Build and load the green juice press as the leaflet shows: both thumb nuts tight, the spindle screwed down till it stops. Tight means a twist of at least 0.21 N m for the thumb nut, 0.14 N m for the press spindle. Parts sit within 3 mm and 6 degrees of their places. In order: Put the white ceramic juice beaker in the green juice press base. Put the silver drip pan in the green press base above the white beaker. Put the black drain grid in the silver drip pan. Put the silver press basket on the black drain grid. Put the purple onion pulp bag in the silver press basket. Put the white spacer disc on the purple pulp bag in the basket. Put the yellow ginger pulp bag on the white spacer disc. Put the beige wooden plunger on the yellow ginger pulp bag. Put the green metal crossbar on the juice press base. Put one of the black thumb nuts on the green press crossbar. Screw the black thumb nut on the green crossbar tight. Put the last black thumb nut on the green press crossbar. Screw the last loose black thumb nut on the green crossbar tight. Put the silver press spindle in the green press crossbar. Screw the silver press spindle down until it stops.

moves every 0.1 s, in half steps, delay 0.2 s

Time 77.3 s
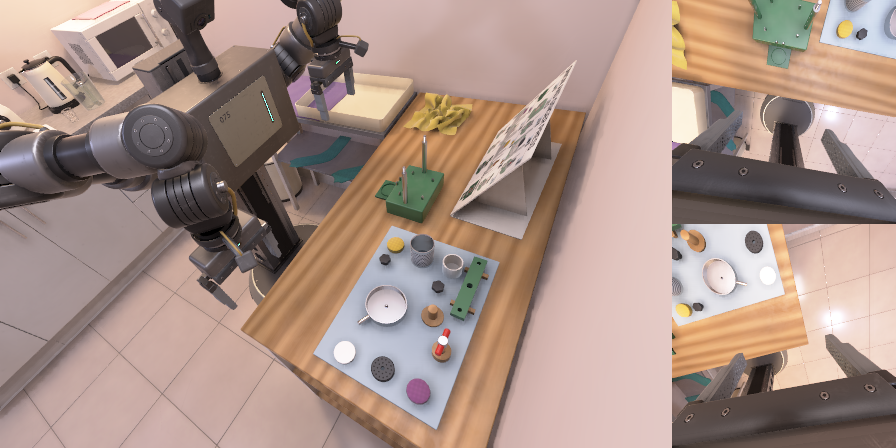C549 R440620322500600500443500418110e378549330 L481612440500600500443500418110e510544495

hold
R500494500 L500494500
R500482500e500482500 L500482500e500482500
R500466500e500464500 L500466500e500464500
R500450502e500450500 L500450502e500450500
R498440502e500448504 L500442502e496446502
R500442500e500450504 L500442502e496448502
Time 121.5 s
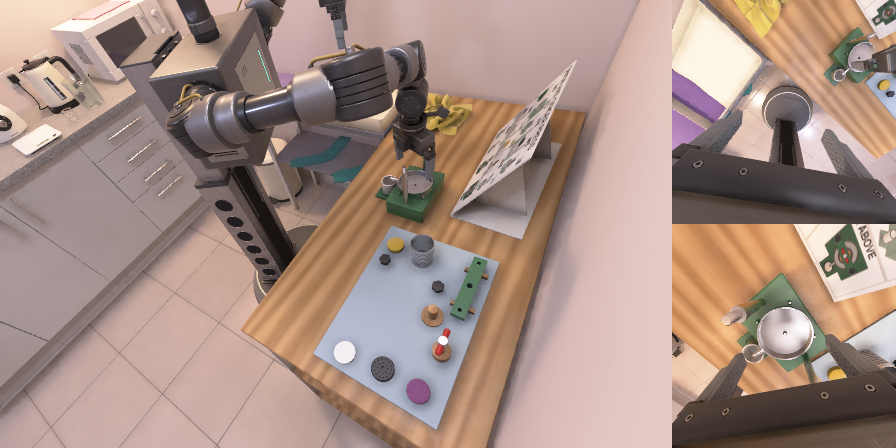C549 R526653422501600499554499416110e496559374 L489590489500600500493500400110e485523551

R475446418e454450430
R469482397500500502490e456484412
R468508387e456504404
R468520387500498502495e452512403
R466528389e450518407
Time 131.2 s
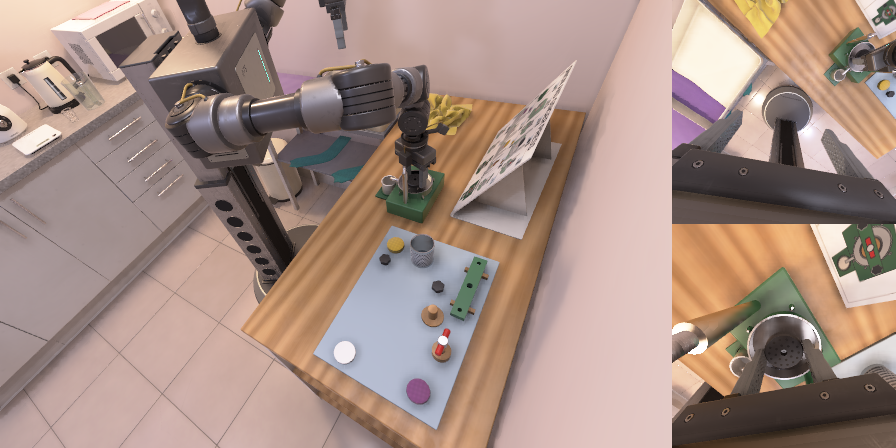C549 R527672422500600500558500418051e499573376 L489590489500600500493500400110e485523551

R500510498
R500510500
R500512500
R500512500
R500510500
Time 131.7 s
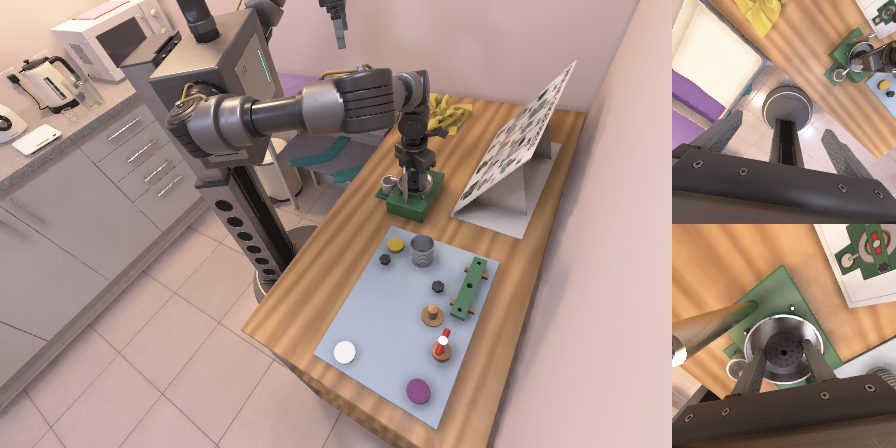C549 R527674422500600500558500418051e500575376 L489590489500600500493500400110e485523551

R500508500
R500500500
hold
hold
hold
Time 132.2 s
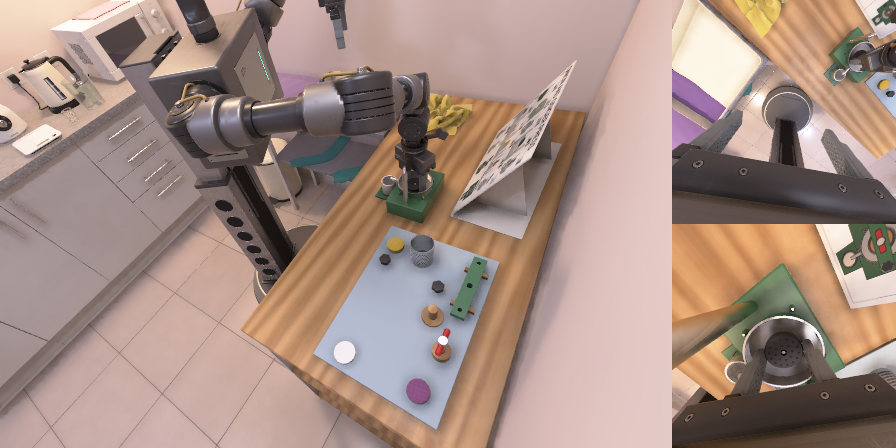C549 R527675422500600500558500418051e500576376 L489590489500600500493500400110e485523551

hold
hold
R500500500500500500514
R500500500500500500511
hold
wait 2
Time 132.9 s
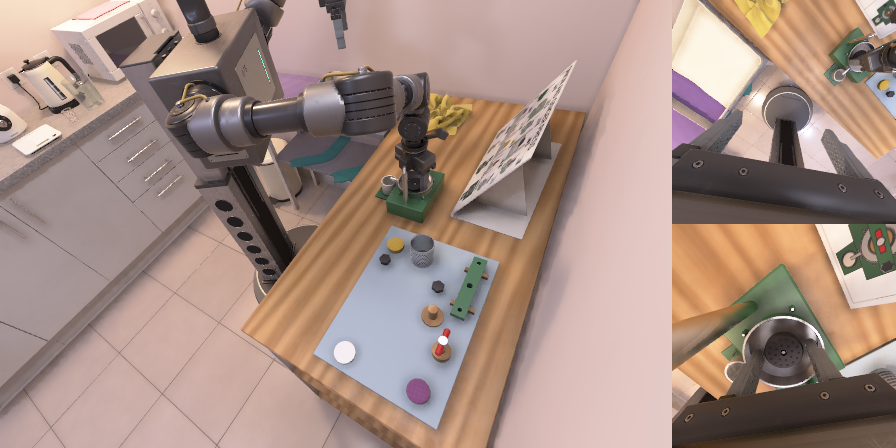C549 R527675422500600500558500418062e500576376 L489590489500600500493500400110e485523551

hold
R500478496
R505458486
R520446460500500500505
R530450428500500500504
R541464403
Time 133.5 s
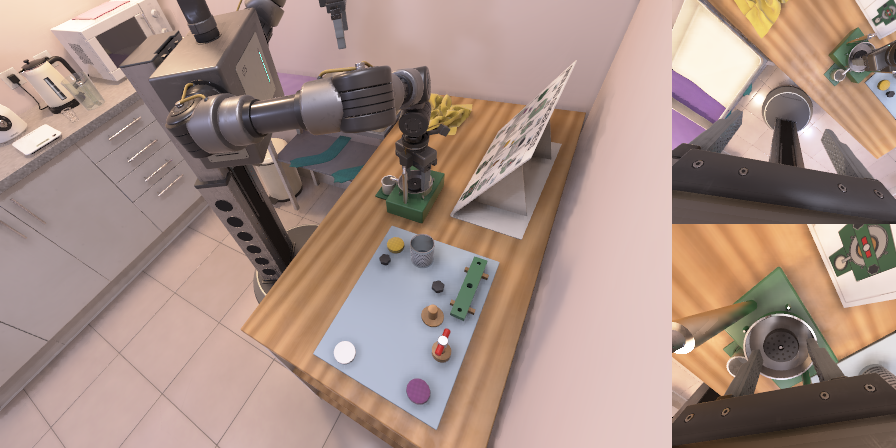C549 R528669419500600500558500418062e498572373 L489590489500600500493500400110e485523551

R537482393500500500506e477482446
R520494387e473488439
R500494384500502500504e466490429
R480494386
R466496389
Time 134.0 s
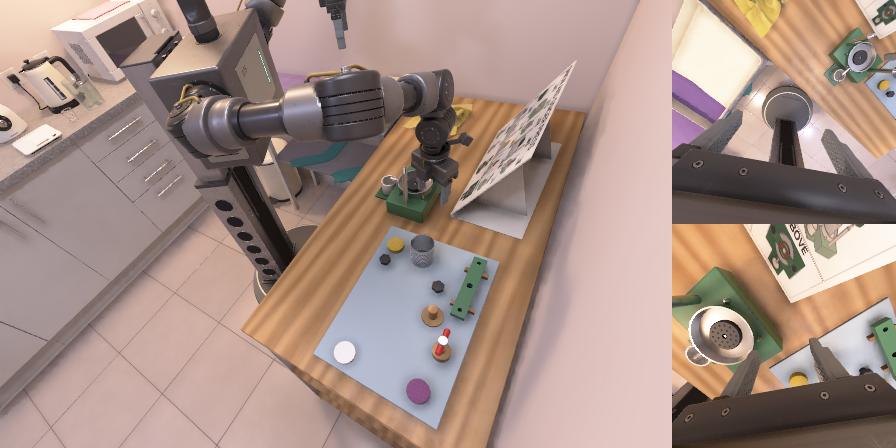C549 R535664393500600500557500418070e492567358 L489590489500600500493500400110e485522551

R457496396
R454494408498500500503
R462496432
R474498456e471492467
R486498477
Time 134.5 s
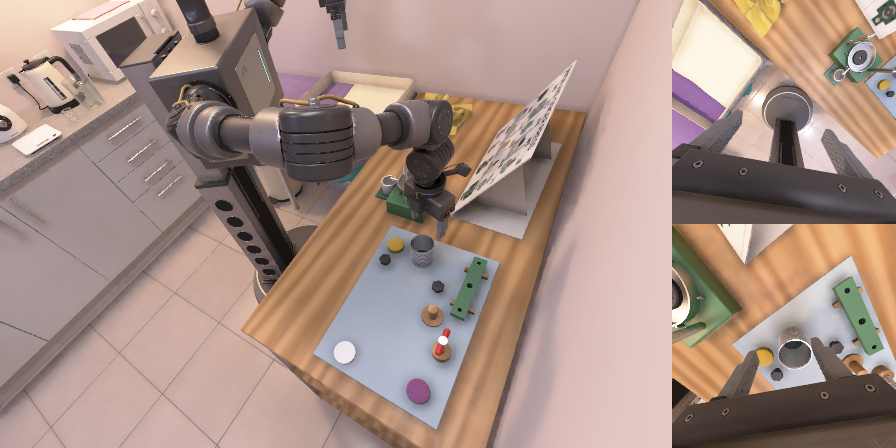C549 R525663369500600500557500418073e479566339 L489590489500600500493500400110e485523551

R493498489
R496500496
hold
hold
hold
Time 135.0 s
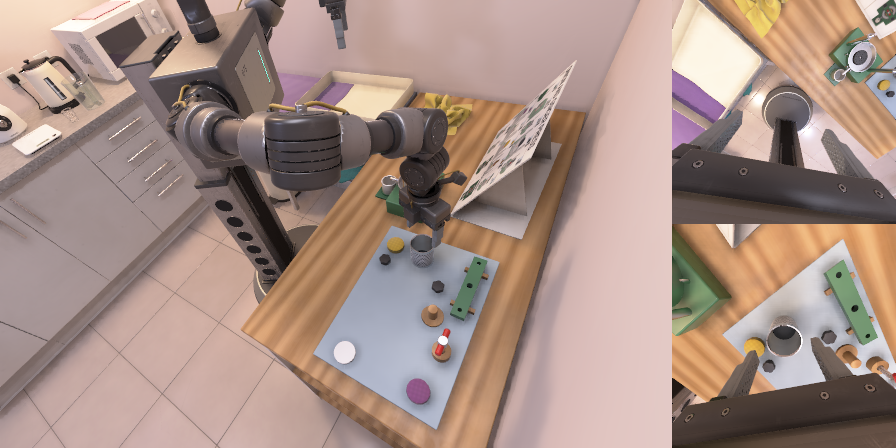C549 R523663366500600500557500418073e477565337 L489590489500600500493500400110e485523551

hold
R498514500
R496532498500502500500e503528494
R496550498e503548490
R498554498
R500544500
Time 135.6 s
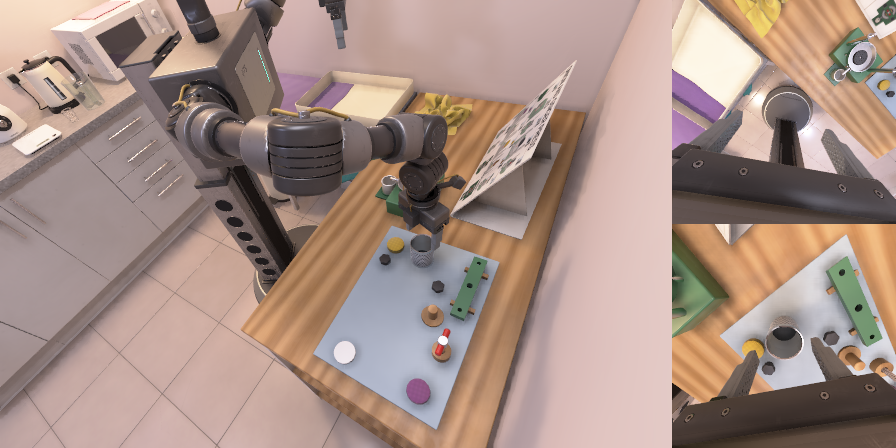C549 R523668366500600500556500417073e477570336 L489590489500600500493500400110e485522551

R500528500
R498514502
R498508500
R500504500
hold
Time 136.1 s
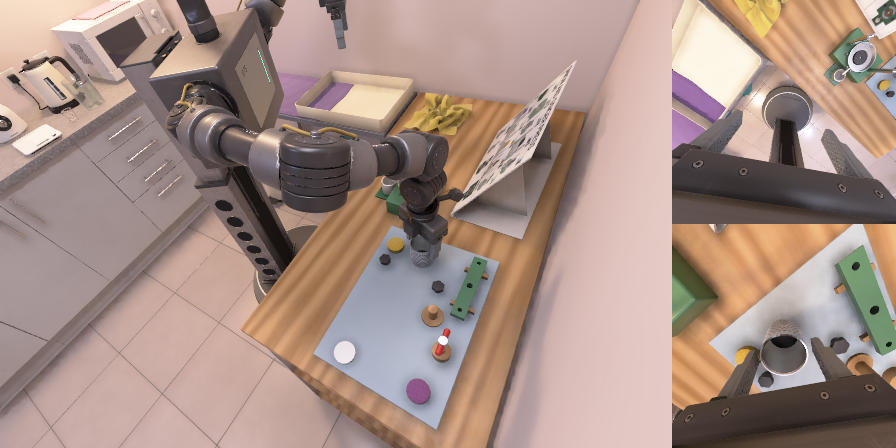C549 R522675366500600500556500417073e478575336 L489590489500600500493500400110e485523551

hold
R500498502500500500480
hold
hold
hold
hold
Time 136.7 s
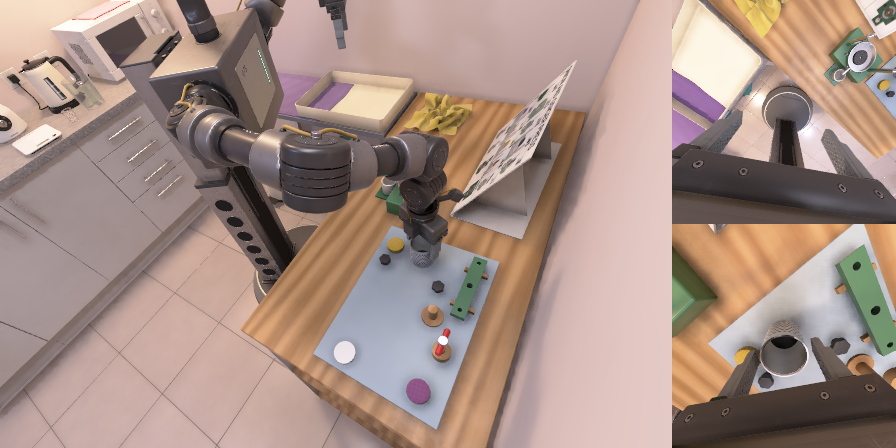C549 R522675366500600500556500417065e478576336 L489590489500600500493500400110e485523551

hold
R500500500500500500493
R500500500500500500504
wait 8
R500478504
R501454510
R502422526
R502404540e501440516
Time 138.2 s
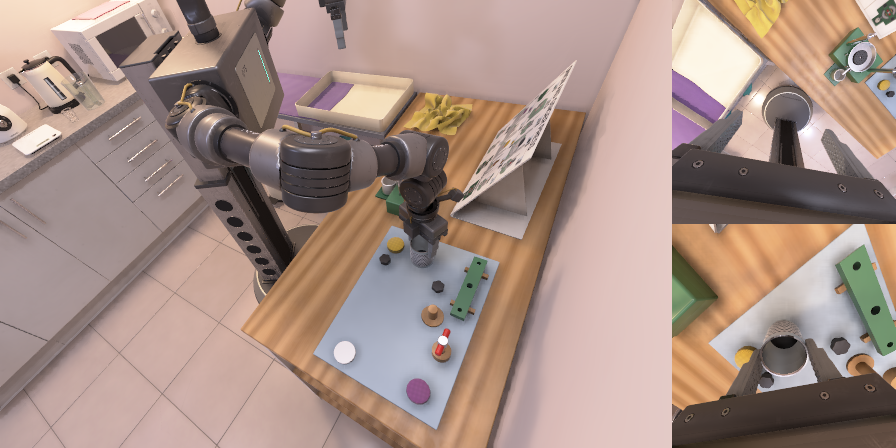C549 R523673366500600500556500417058e478573336 L489590489500600500493500400110e485523551

R503392552e504434524
R505392559e505432531
R505396561e506426541
R504396565e504416549
R504400569500498500500e503422552
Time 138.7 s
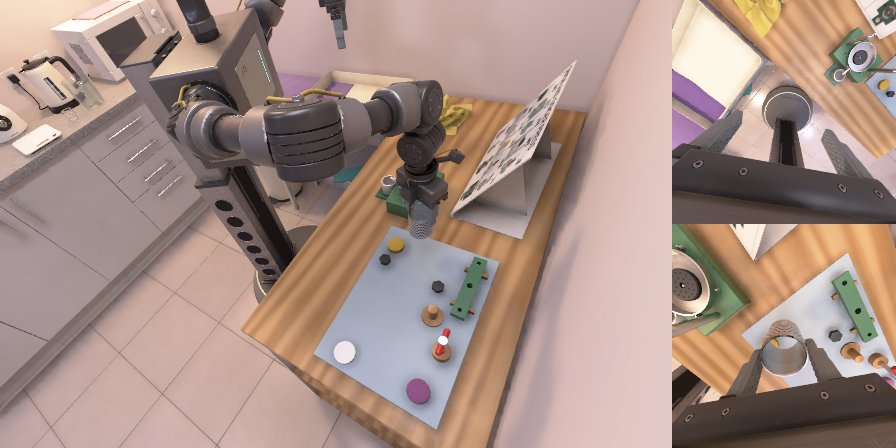C549 R523649377500600500556500417058e479558342 L489590489500600500493500400110e485522551

R505404577e505424563
R506416587e508428573
R508430595e513442579
R509460607e525468580
R510492611e535494581
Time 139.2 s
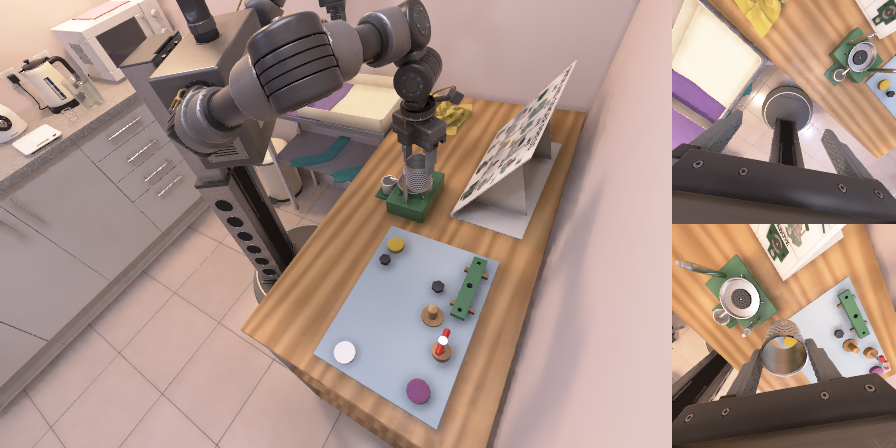C549 R525626396500600500557500418058e480540358 L489590489500600500493500400110e485522551

R509532607e544518576
R506564589502498500500e545538564
R503594556
R502608526
R501614506
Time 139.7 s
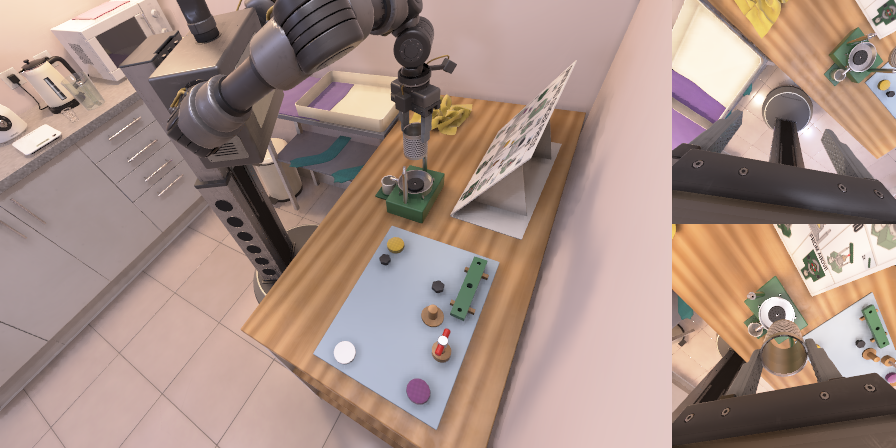C549 R527631420500600500558500418058e490545375 L489590489500600500493500400110e485523551

R500606498
R500582498
R498552500
R498526502
R498514500
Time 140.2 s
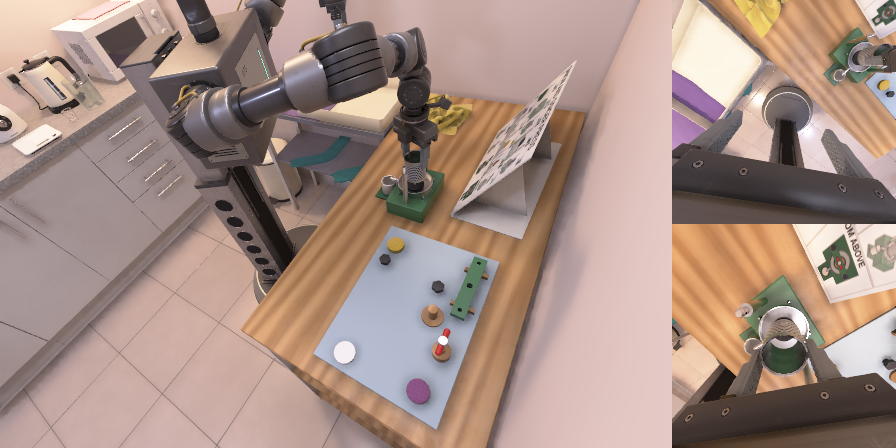C549 R527655422500600500558500418058e496560375 L489590489500600500493500400110e485523551

hold
hold
hold
hold
hold
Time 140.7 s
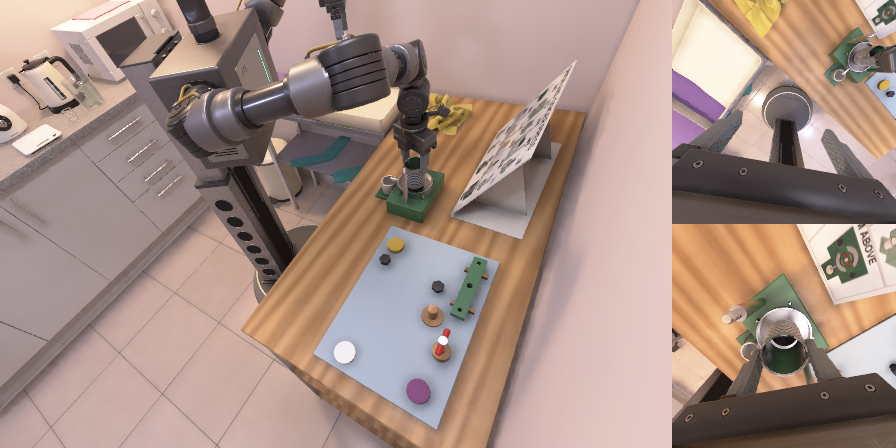C549 R527658422500600500558500418058e497562375 L489590489500600500493500400110e485523551

R500502500
R500506500
R500510500
R500510498
R500510498
R500508500
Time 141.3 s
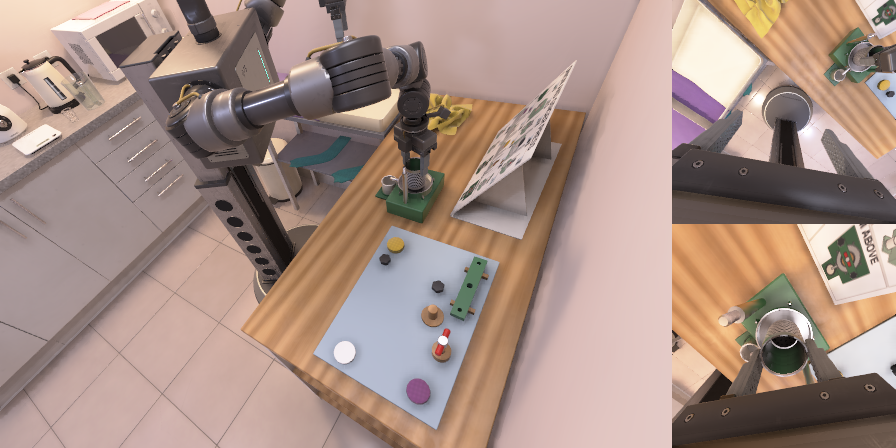C549 R527660422500600500558500418058e497563375 L489590489500600500493500400110e485523551

R500510500
R500510500
R498510500
R498508500
R500498500
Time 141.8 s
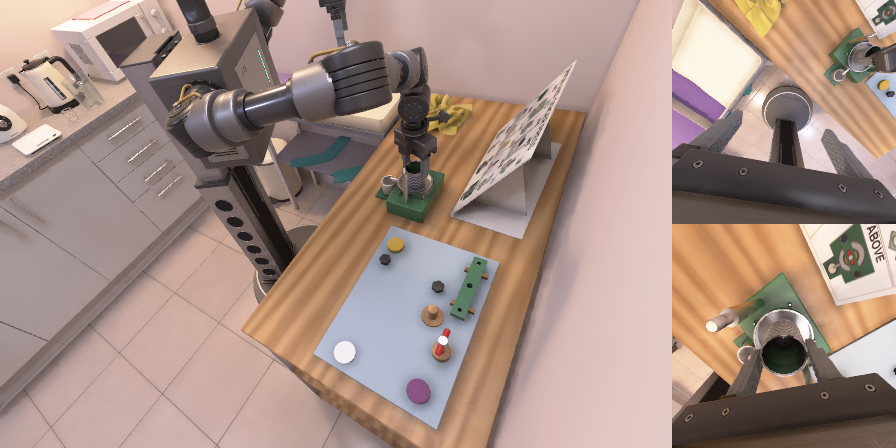C549 R527662422500600500558500418058e498565375 L489590489500600500493500400110e485523551

hold
R500498500
hold
hold
hold
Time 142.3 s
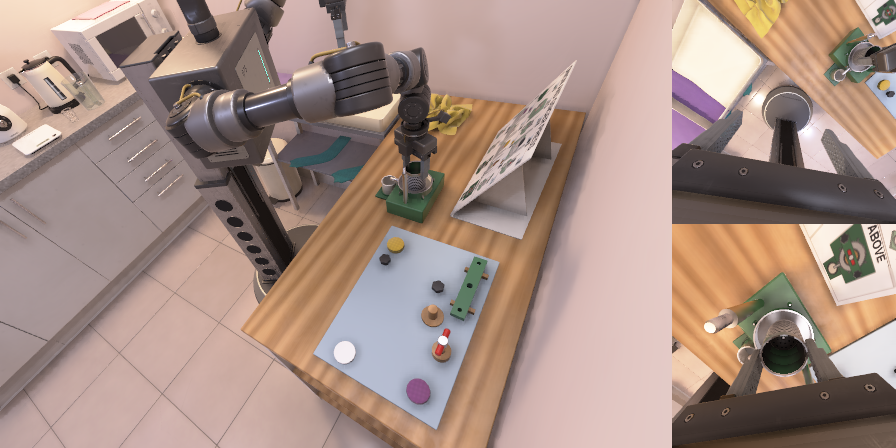C549 R527662422500600500558500418058e498565375 L489590489500600500493500400110e485523551

R500500500500500500514
R500500500500500500511
hold
hold
hold
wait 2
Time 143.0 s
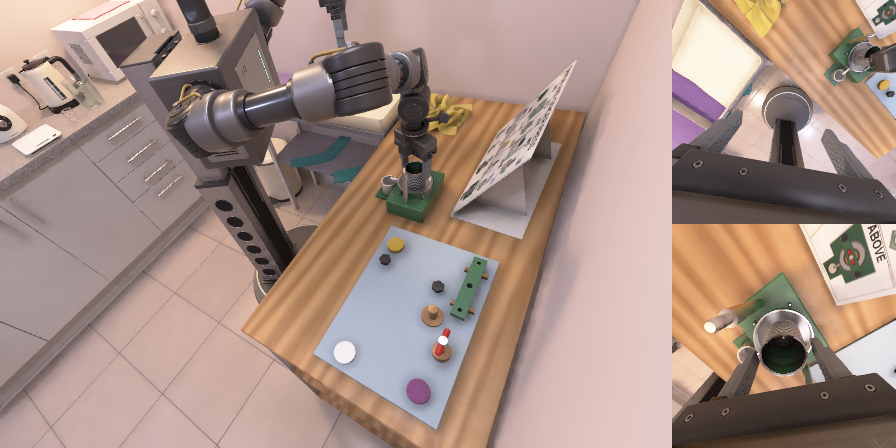C549 R527662422500600500558500418072e498565375 L489590489500600500493500400110e485523551

hold
R500478500
R498452500
R500418500
R497398494
R491400465e466430471
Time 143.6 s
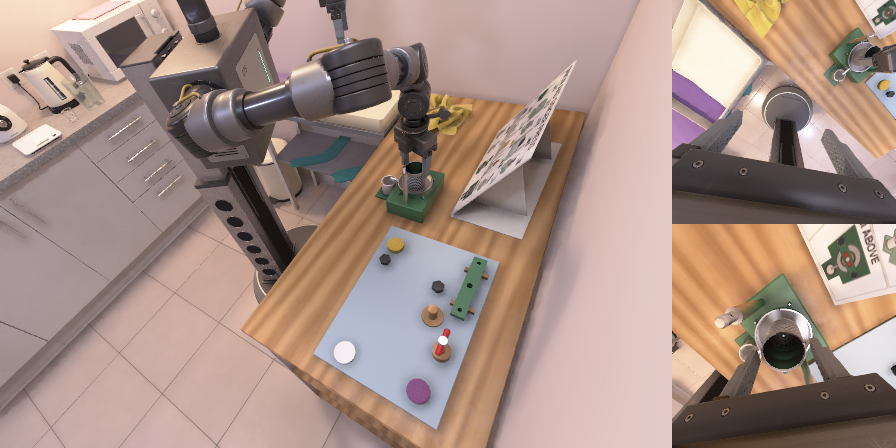C549 R527656422500600500558500418069e496560375 L489590489500600500493500400110e485523551

R484422432
R476458402
R474486385500500502503
R472508381
R472516381e450506411
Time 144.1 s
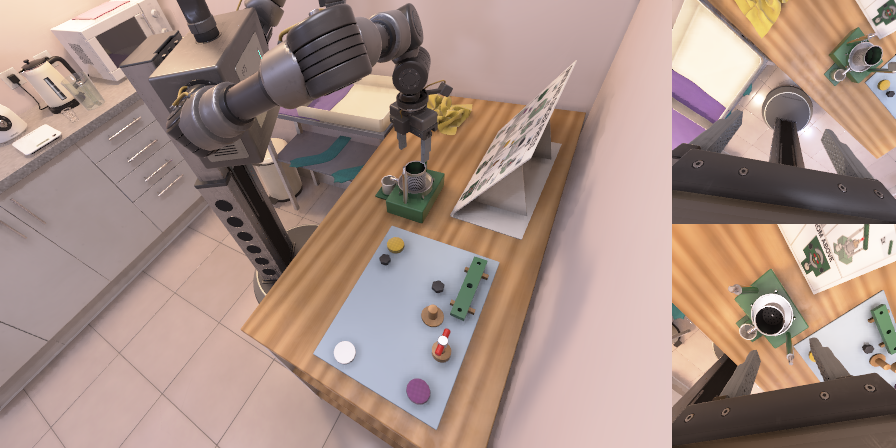C549 R524638408500600501558500418069e486549359 L489590489500600500493500400110e485523551

R472520383498498500495
R474520385498498500494
R474522383
R476526383
R478530382e443524435
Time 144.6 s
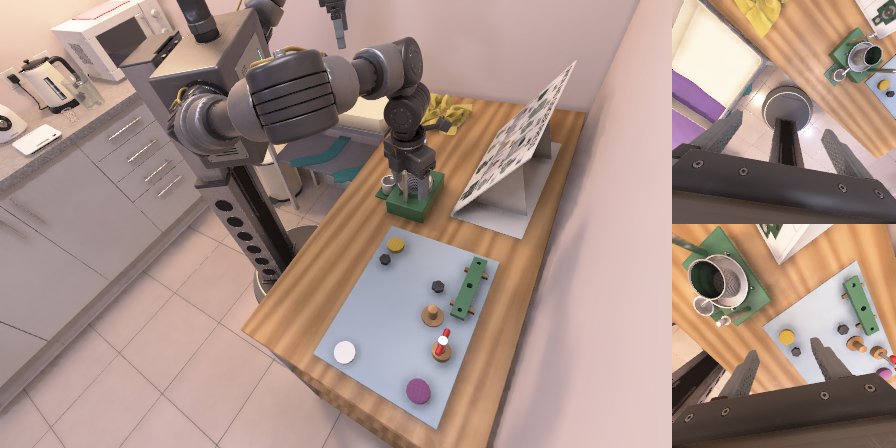C549 R517642379500600500558500419066e473553338 L489590489500600500493500400110e485523551

R482532384e447524443
R484532384e450526449
R484534384498500500503e452528454
R486538384
R488540385e459544460
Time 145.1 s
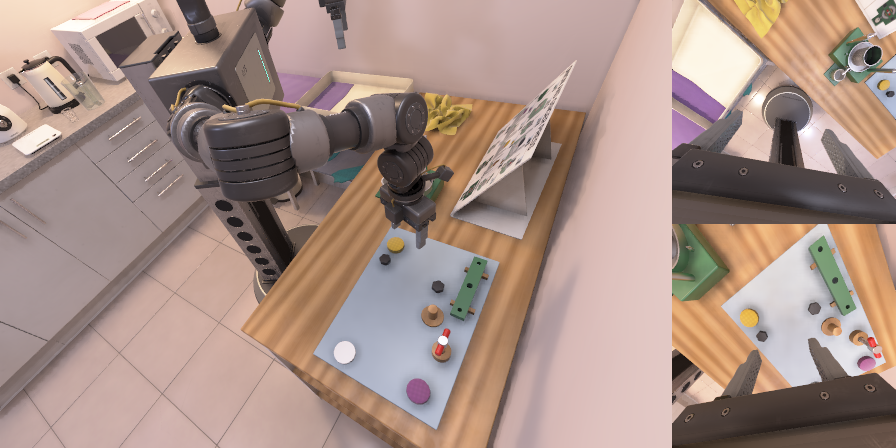C549 R512650350500600500558500419066e460559324 L489590489500600500493500400110e485522551

R490540387500500500494
R490542387
R490544387e480540480
R492544387e487544485
R494546387498498498500e495548490
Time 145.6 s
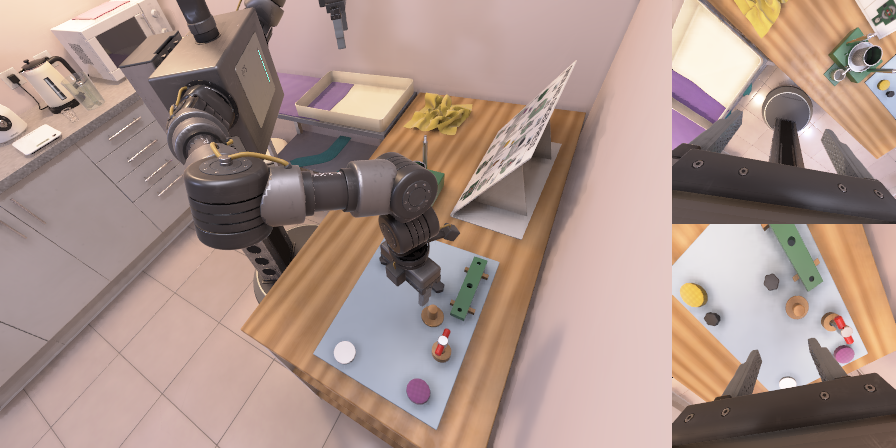C549 R509660322499600500559501419063e452569317 L489590489500600500493500400110e485523551

R496546389e504544496
R497544395e516546503
R498540403498500500503
R498532426
R500520450
